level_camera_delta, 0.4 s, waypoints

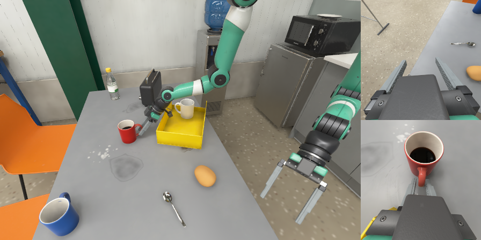R -202 586 678, -60 79 -16, -27 0 96, 25. L 263 457 229, -53 68 -51, -69 0 73, 80. Base. Camera 626, 0 61 80, 100 0 0

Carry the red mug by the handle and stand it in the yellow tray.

R500500500500500499475 L500500500501500500500 B500500500
